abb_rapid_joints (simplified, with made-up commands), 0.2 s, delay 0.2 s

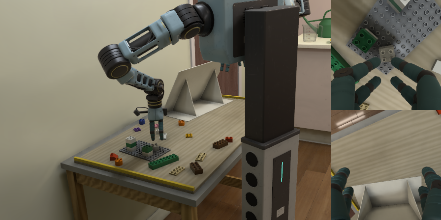R joints 71 82 -84 130 79 -82 -41, 352 -298 1048, 0 0 -100, 0 100 0, 112, tips 19 -66 131, 19 66 131, -19 66 131, -19 -66 131. L joints 47 61 -97 116 -132 63 31, 305 229 847, 0 0 -100, 81 -59 0, 16, tips 19 16 131, 19 -16 131, -19 -16 131, -19 16 131. Torso joints 849. Base. Camera -916 1060 1465, 77 -55 -32, -60 -79 -7
T_ROB_R: MoveAbsJ [70.6,82.4,-84.1,130.4,79.4,-81.7,-41.3], v10, fine, tool0;
T_ROB_R: g_MoveTo 111.7;
T_ROB_R: Set_thumb [18.6,-65.9,131.2];
T_ROB_R: Set_index [18.6,65.7,131.2];
T_ROB_R: Set_middle [-18.6,65.7,131.2];
T_ROB_R: Set_ring [-18.6,-65.7,131.2];
T_ROB_L: MoveAbsJ [46.8,60.6,-96.6,115.8,-132.3,62.6,31.3], v10, fine, tool0;
T_ROB_L: g_MoveTo 15.6;
T_ROB_L: Set_thumb [18.6,15.8,131.4];
T_ROB_L: Set_index [18.6,-16.1,130.8];
T_ROB_L: Set_middle [-18.6,-16.0,131.2];
T_ROB_L: Set_ring [-18.6,16.0,131.3];
Set_torso [849.0];
Set_base [0.0,0.0,0.0];

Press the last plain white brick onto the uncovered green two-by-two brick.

T_ROB_R: MoveAbsJ [70.6,82.4,-84.0,130.5,79.4,-81.7,-41.3], v10, fine, tool0;
T_ROB_L: MoveAbsJ [45.7,59.3,-95.2,115.2,-133.0,63.6,41.1], v30, fine, tool0;
T_ROB_L: g_MoveTo 15.8;
T_ROB_L: Set_thumb [18.5,15.8,131.3];
T_ROB_L: Set_index [18.6,-16.2,130.8];
T_ROB_L: Set_middle [-18.6,-16.1,131.1];
T_ROB_L: Set_ring [-18.6,15.5,131.2];
Set_base [0.0,-0.2,0.0];
